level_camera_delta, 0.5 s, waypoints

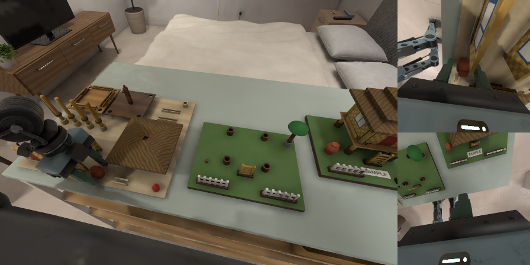R 404 186 148, 1 100 0, 98 -1 -21, 0. L -280 437 214, 29 96 -6, 20 0 98, 48. Base. Head 11 51. Camera 465, 0 78 63, 100 0 0

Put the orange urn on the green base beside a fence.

R500500500500500500501 L500500500500500500452 B500500500
